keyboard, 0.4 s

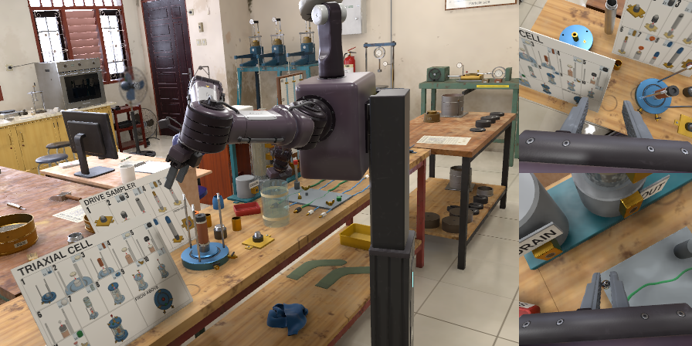R 21 705 2110, -20 90 39, 89 0 46, 13. L -272 384 1283, -46 87 19, 38 0 92, 50. Base. Camera 759, -2 28 96, 100 8 0

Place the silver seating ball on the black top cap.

R> a32 r49 s65 q7 x3
